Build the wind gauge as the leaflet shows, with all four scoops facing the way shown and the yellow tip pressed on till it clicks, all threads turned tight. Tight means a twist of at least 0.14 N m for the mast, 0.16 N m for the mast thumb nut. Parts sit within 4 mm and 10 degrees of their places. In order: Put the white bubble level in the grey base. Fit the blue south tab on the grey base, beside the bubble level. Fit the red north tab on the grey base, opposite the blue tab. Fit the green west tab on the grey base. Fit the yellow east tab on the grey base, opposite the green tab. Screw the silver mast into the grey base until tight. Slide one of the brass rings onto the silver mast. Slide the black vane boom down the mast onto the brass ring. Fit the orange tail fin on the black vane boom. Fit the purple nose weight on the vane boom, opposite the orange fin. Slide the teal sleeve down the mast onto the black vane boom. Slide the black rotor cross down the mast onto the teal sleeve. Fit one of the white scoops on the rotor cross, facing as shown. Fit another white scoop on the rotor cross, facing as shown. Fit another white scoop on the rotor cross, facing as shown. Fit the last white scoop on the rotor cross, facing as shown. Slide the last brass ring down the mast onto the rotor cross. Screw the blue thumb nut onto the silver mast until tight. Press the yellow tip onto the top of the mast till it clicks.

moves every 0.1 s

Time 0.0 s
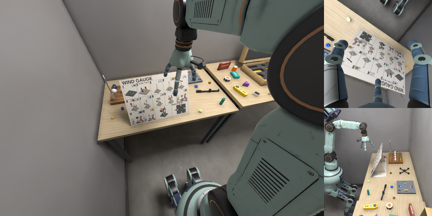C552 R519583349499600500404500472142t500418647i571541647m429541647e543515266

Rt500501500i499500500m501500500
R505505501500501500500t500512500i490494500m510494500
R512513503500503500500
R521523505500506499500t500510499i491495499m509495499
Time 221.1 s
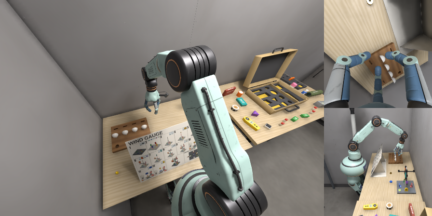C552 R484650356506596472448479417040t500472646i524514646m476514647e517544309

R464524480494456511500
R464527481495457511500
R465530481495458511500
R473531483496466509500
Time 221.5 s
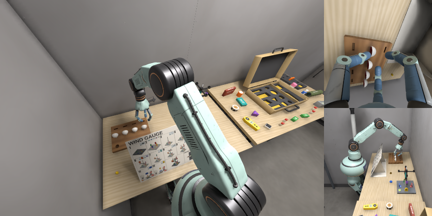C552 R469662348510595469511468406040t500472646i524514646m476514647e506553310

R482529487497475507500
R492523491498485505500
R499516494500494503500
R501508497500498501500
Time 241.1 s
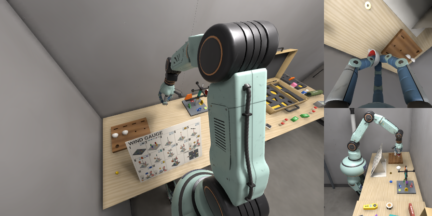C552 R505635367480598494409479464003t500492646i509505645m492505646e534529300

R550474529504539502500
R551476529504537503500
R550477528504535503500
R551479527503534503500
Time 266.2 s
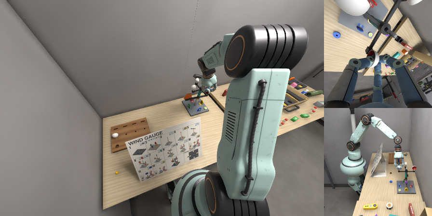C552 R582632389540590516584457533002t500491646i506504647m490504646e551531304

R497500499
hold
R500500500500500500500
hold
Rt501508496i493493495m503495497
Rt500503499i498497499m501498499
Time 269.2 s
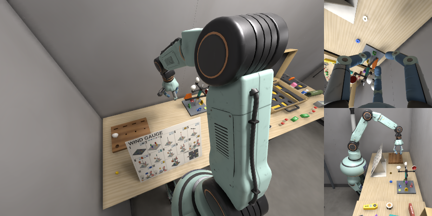C552 R517628371524596512467496594041t500472647i524514646m475514647e529526294

R446517478484456502500
R446516477484456502500
R447516476485455503500
R448516477486455504500
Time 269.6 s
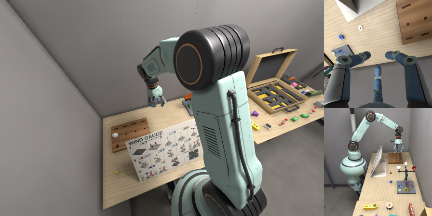C552 R490637359516599502411514544041t500472647i524514646m475514647e520531296

R448515477486455504500
R448514479486456505500
R448514481486456506500
R448514482486456507500
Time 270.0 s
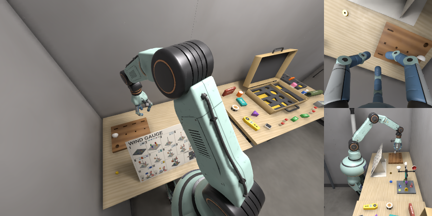C552 R467643350512599490404510475041t500472647i524514646m475514647e508539298

R448514483487456508500
R447515483487456509500
R447516483487456510500
R448519481488455512500
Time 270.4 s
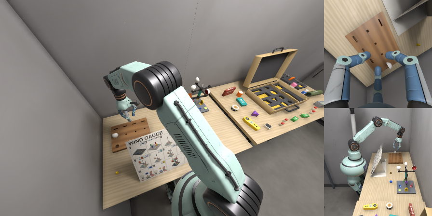C552 R447648343511597480433492426041t500472647i524514646m475514647e495553301

R448521479489455513500
R450525478490457512500
R453529478491459512500
R464531482493466511500
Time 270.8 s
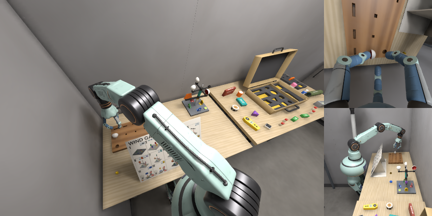C552 R422660332511595470505469405041t500472647i524514646m475514647e481573301

R478530486496476508500
R490525490498486505500
R498517494500494503500
R501508498500498502500
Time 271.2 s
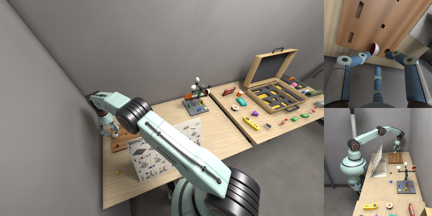C552 R416670327511594469531467411041t500472647i524514646m475514647e476583299

hold
hold
hold
hold
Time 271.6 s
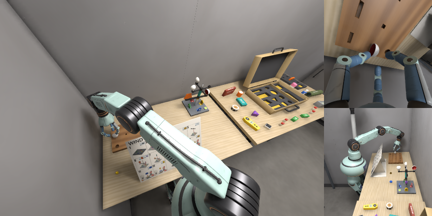C552 R416671327510595469531467411041t500472647i524514646m475514647e476582300

R501507498
R502514495
R502518494
R502518494
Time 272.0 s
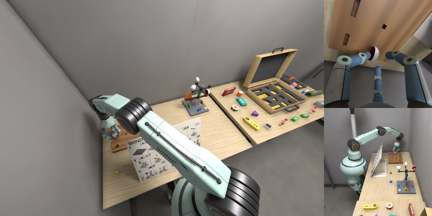C552 R417677325510595469531467411041t500472647i524514646m475514647e476583299

R502515495
R501511496
hold
hold
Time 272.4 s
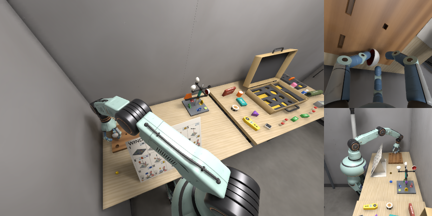C552 R417681324510595469531467411041t500472647i524514646m475514647e475584299

R501500500
hold
hold
Rt500505500i496498501m505497500
hold
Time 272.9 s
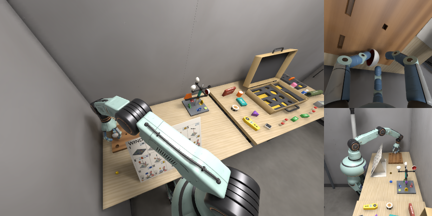C552 R417681324510595469531467411039t500473647i524514647m476513647e475584299

Rt500505500i496497500m505497500
Rt500505500i495497500m505497500
Rt500505500i495497500m505497500
Rt500505500i495497500m505497500
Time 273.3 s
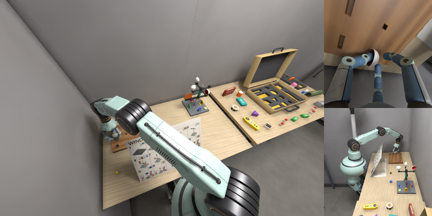C552 R417681324510595469531467411027t500479647i519511647m482510647e475584299

Rt500505500i494497500m506497500
Rt500505500i495497500m506497500
Rt500505500i495497500m506497500
Rt500505500i494497499m506497499
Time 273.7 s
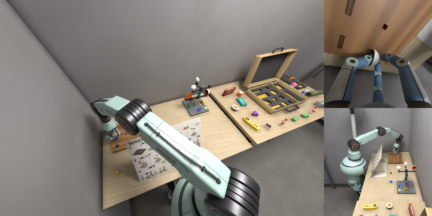C552 R417681324510595469531467411011t500486647i512507647m489506647e475584299

Rt500505500i494497499m506497499
Rt500505500i495497500m505497500
Rt500501499i499499499m502498499
Rt500504497i495496496m506495495
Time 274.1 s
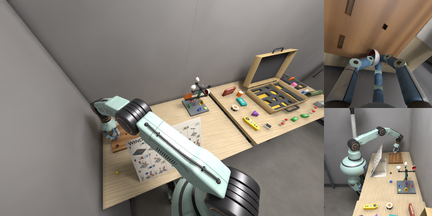C552 R417681324510595469531467411004t500489647i509506648m492505648e475584299

Rt500507495i491494493m510493492
Rt500509495i489493493m511493492
Ri490494494
Rm510493494
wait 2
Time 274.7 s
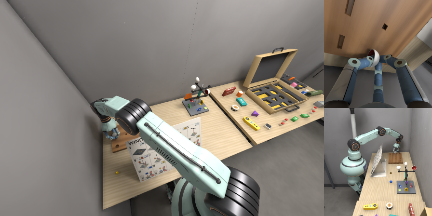C552 R417681324510594469531467411002t500490646i507505646m494505646e475584299

R500491501
R500482501
R503475502500502499500
R509470504500505498500
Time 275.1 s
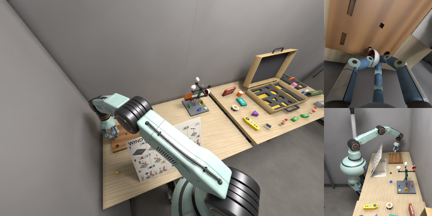C552 R417676324510594469530467411002t500490646i507505646m494505646e477580299

R522467510501511498500
R536466516502517497500
R545468521503522497500
R549473523503525497500
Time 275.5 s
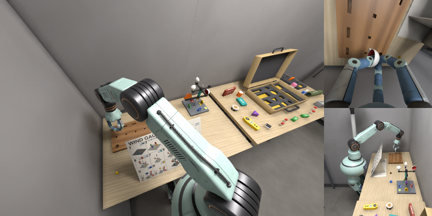C552 R431660330506595470506469405002t500490646i507505646m494505646e487561301

R551476525504528497500
R551478526504530497500
R551479526504531498500
R550480526504531498500
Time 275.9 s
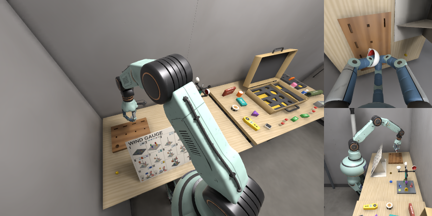C552 R451651340498596474468474409002t500490646i507505646m494505646e504545302

R551479527504533499500
R550480527504533499500
R550479527504533499500
R550480526504533499500i491493494m510492493
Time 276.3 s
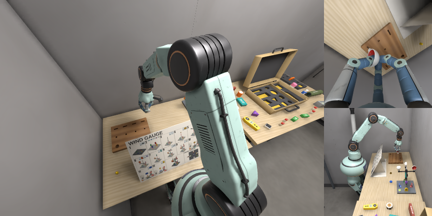C552 R473642352487598483428479434002t500490646i507505646m494505646e520534300

R550480526505533500500
R551480527505533501500
R551480527504532501500
R551481526503531501500
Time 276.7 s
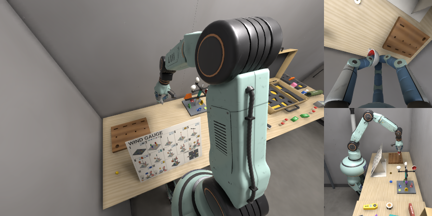C552 R498632366481598499403481482002t500490646i507505646m494504646e533527296

R550482526503529501500
R550482526504528502500
R551483526504528502500
R552484525503527502500
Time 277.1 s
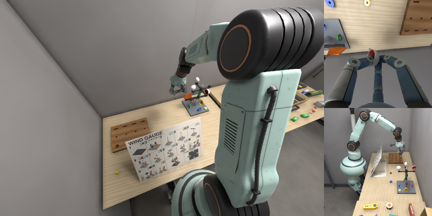C552 R517625377479597511404478519002t500490646i507505646m494504646e542524294

R552485525503526502500
R551485524503525502500
R552486525503524502500
R552488525503523502500
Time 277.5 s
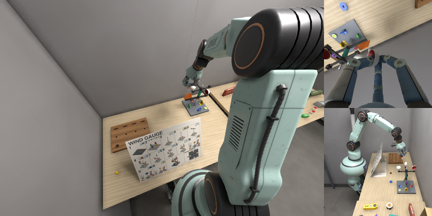C552 R544618390483596524423472557002t500490646i507505646m494504646e549524295

R552490526503522502500
R554492526503521502500
R554495526503519502500
R553498526503518502500
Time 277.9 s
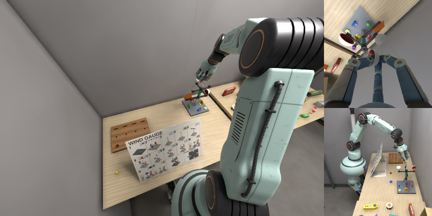C552 R567614401488594532445467577002t500490646i507505646m494504646e557529301

R551504525502518503500
R547511523502516502500
R535518517501512501500t500508497m509491494
R522523510500509501500
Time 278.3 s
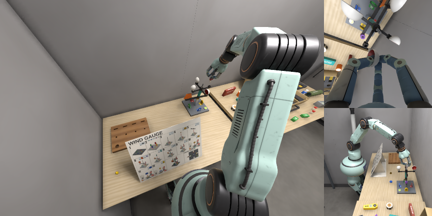C552 R586617410492593536464464586002t500490646i507505646m494504646e565537309

R511521505500506501500
R503516501
R500508500
hold
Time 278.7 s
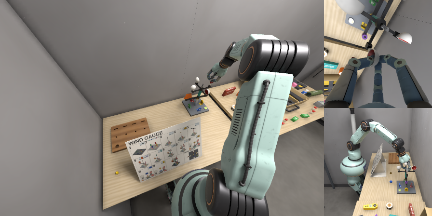C552 R590625412493593536471464588002t500490646i507505646m493504647e567541312

R500500500
hold
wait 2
R500501500501501500500
R500503500502502500500
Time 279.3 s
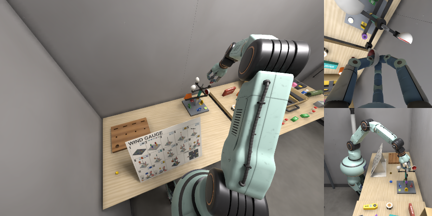C552 R590625412494593537472463588002t500490646i507505646m493504647e567540311

R500504500t500508496i492493495m510491493
R500505500501500500500
R500506500
R500505500
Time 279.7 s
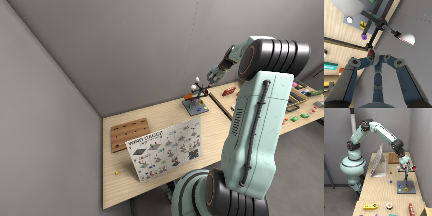C552 R590628412494592539472461588002t500490646i508504646m494504646e567540311

R500504500
R500504500
R500505500
R500505500
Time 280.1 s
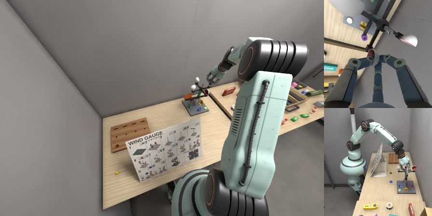C552 R590630412494592539472461588002t500490646i508504646m494504646e567541312

R500504500
R500503500
R501503500499500501500
R502504501498500503500
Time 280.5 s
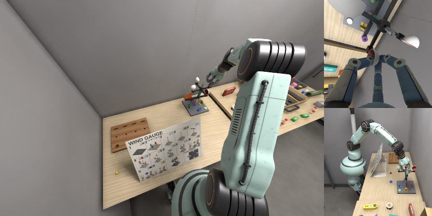C552 R590631412493592538472462588002t500490646i508504646m494504646e568542313

R502504501498500504500
hold
hold
hold
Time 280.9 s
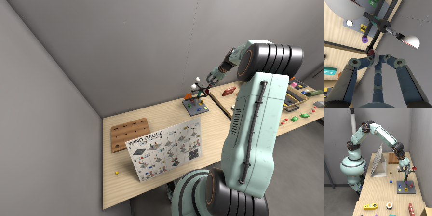C552 R591632413490593536473462589002t500490646i508504646m494504646e569543314

hold
R501500501
hold
R500500500
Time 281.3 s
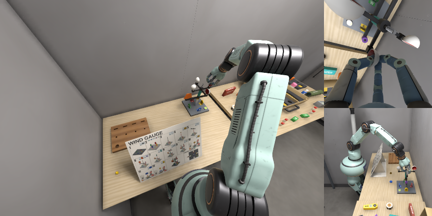C552 R591632413490593536473462589002t500490646i508504646m494504646e569544314

hold
Rm509491493
Rt500504498i496497498m504496497
Rt500499500i501500500m499500500
Rt500498500i502501500m498501500
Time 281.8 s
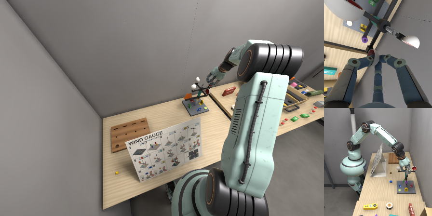C552 R591632413490593536474462589004t500488647i508505646m493505647e569543314

Rt500496500i504502500m497502500
Rt500489500i510506500m488507500
Rt500483500i514508500m484509500
Rt500488500m487507500
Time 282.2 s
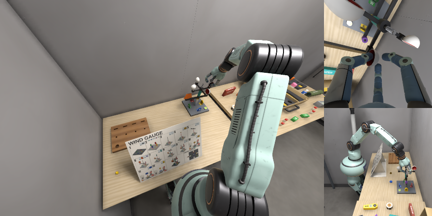C552 R591632413490593536474462589030t500475647i519511646m481511647e569543314

hold
hold
hold
R501494497
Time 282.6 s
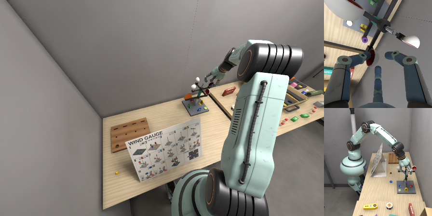C552 R591632413490593536473462589039t500472647i523514646m476514647e569543314

R502483493
R502475490499501500500
R500473487499503501500
R490475482499506503500
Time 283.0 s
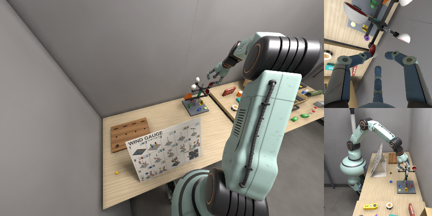C552 R591621408491593536477463590039t500472647i523514646m476514647e568538309

R475479474497509504500
R462489467495511504500
R455500463493512505500
R454513463492512505500
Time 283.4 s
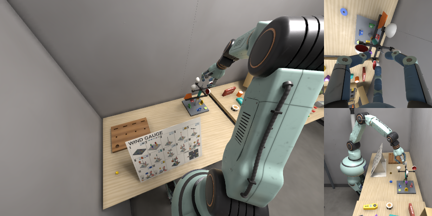C552 R574618393490595531495468595039t500472647i523514646m476514647e560527298

R456523466491513504500
R458532468490514503500
R461537470490514502500
R464541470490515501500
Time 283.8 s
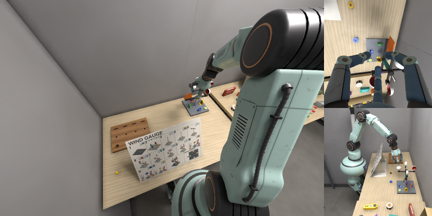C552 R558631380491597521514480597039t500472647i523514646m476514647e553524295

R467543469491515500500
R470545469491515500500
R472545468491515499500
R473546469492515498500
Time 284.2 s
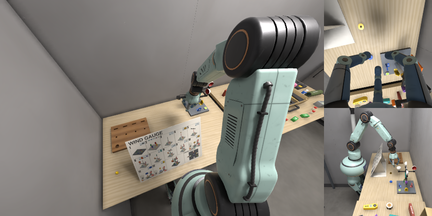C552 R544653364497600508538494592039t500472647i523514646m476514647e547527299

R473546469494514498500
R474547470495513499500
R475548473496513499500
R480544479497511499500
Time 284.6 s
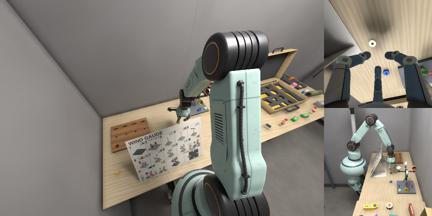C552 R533674352500600501556499583039t500472647i523514646m476514647e539535308

R485539485499509500500
R492530492500506500500
R497521497500503500500
R500511499
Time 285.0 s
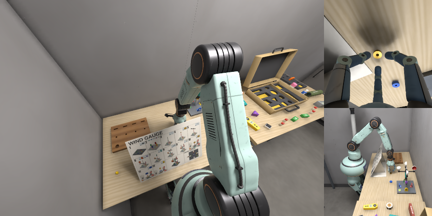C552 R530686349500600500562500578039t500472647i523514646m476514647e535543315

R501504500
hold
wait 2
R500500500
R500503500
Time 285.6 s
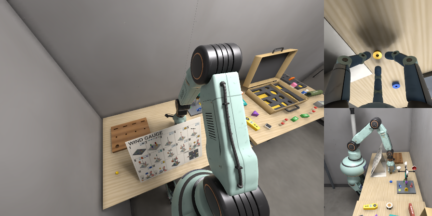C552 R530687349500600500562500578039t500472647i523514646m476514647e535544316

R500505499
R500505499
R500505499
R500506500
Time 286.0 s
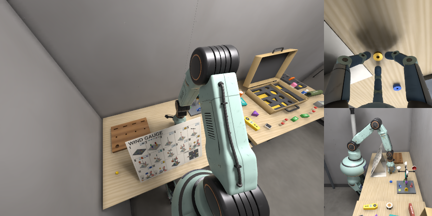C552 R530689349500600500562500578039t500472647i523514646m476514647e535546317

R500506500
R500506500
R500505500
R500504500
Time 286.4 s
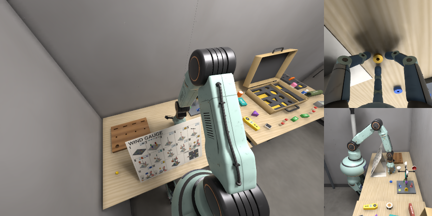C552 R530691349500600500562500578039t500472647i523514646m476514647e535548318

R500504500
R500504500
R500503500
R500503500
R500500500
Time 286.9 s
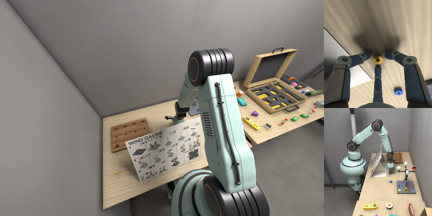C552 R530693349500600500562500578039t500472647i523514646m476514647e534549319

Rt500501500
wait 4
R500501500t500505500i497498500m504497500
R500502500
Rt500505500i496498500
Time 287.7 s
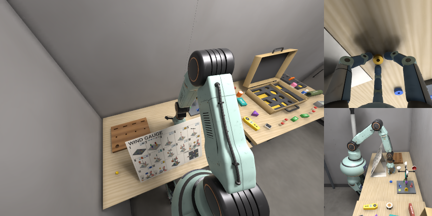C552 R530693349500600500562500578032t500477647i521512646m479512647e534549319

Rt500505500i496498500m504498500
Rt500505500m504498500
R500503501500501500500t500505500i496498500m504498500
Rt500505500i496498500m504498500
